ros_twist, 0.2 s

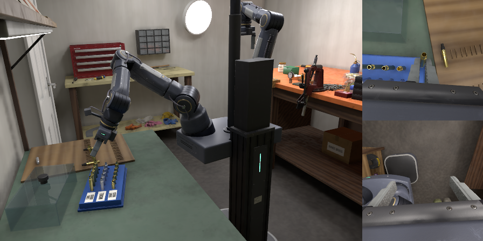R 302 -347 408, 0 0 -100, 0 -100 0, 110. L -4 659 93, 20 47 -86, 92 -38 0, 10. Base. Camera -1065 839 547, 84 -45 -31, -48 -88 -4

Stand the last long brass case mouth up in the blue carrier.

right_twist: {linear: {x: -0.001, y: -0.002, z: 0.000}, angular: {x: 0.00, y: 0.00, z: 0.00}}
right_gripper: {position: 0.110}
left_twist: {linear: {x: -0.079, y: -0.044, z: -0.057}, angular: {x: 0.73, y: -0.22, z: 0.62}}
left_gripper: {position: 0.000}
cmd_vel: {linear: {x: 0.000, y: 0.000}, angular: {z: 0.00}}
